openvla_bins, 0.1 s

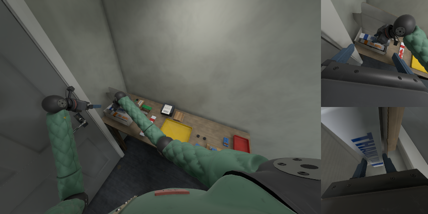R -403 14 987, -46 44 78, -43 65 -62, 45. L -458 -18 711, 19 -2 98, 96 20 -18, 110. Base. Head -13 46. Camera 866, 0 -69 -73

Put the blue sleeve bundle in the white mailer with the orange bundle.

128 131 131 128 128 128 96 128 128 128 128 128 128 255 128 128 128 128 128
